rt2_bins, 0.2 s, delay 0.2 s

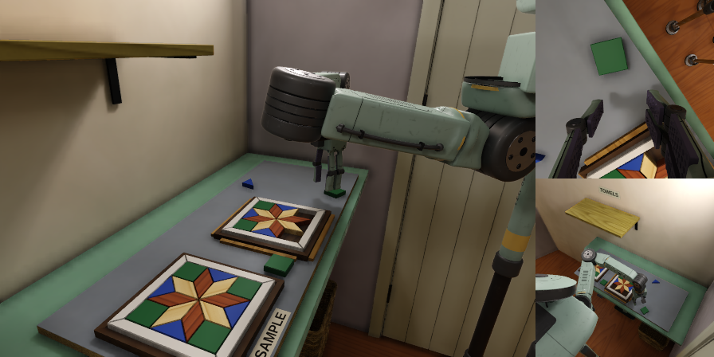R 548 -165 833, 0 1 -100, -79 61 0, 54. Base. Camera 371 670 1164, 36 -86 -37, -92 -39 2

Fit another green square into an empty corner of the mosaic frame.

0 123 114 124 128 127 142 140 128 128 128
